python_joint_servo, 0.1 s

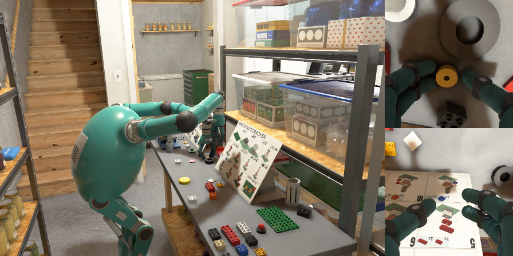R joints 113 103 -68 107 110 -100 -50, 442 -392 183, 0 1 -100, 12 99 1, 30, tips 0 -24 146, 12 23 147, -12 23 146. L joints 127 3 -89 49 -76 82 -111, 493 -193 18, 0 0 -100, -100 4 0, 31, tips 0 25 145, 12 -23 147, -12 -23 147. Torso joints 383. Base. Camera -397 -1631 683, 47 84 -27, 87 -49 -3
right.servo_j([1.966, 1.792, -1.189, 1.863, 1.914, -1.740, -0.868])
right.gripper.move(0.030)
right.move_thumb(0.000, -0.024, 0.146)
right.move_index(0.012, 0.023, 0.147)
right.move_middle(-0.012, 0.023, 0.146)
left.servo_j([2.215, 0.052, -1.549, 0.848, -1.323, 1.425, -1.940])
left.gripper.move(0.031)
left.move_thumb(0.000, 0.025, 0.145)
left.move_index(0.012, -0.023, 0.147)
left.move_middle(-0.012, -0.023, 0.147)
torso.move(0.383)
base.move(0.000, 0.000, 0.000)

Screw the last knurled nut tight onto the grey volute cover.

left.servo_j([2.215, 0.053, -1.549, 0.849, -1.323, 1.424, -1.940])
left.gripper.move(0.025)
left.move_thumb(0.000, 0.020, 0.145)
left.move_index(0.012, -0.018, 0.147)
left.move_middle(-0.012, -0.018, 0.147)
